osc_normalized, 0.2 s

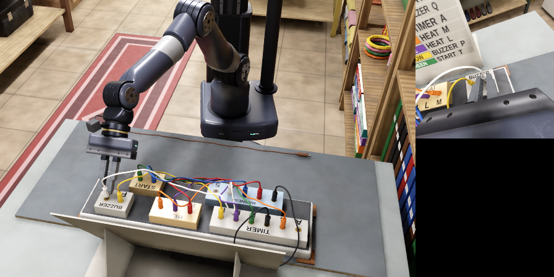R 689 -336 224, 68 -15 -72, -22 -98 0, 11. Base. Camera 1468 -109 1022, -77 2 -64, 2 100 1

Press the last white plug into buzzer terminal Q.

[-0.005, -0.002, -0.056, 0.000, 0.000, 0.000, 1.00, 0.000, 0.000, 0.000]
